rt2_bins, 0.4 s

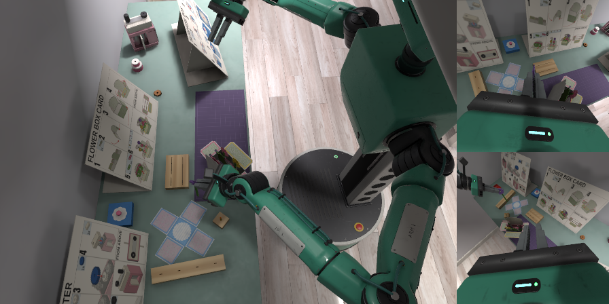R 565 -230 1250, 55 56 -62, 72 -70 0, 13. L 667 174 1084, 64 -39 -65, -52 -85 0, 3. Base. Camera 612 540 1989, -4 -45 -89, -99 14 -2

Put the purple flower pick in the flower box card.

0 128 128 128 128 128 128 224 92 60 138 124 128 78 255 128 128 128
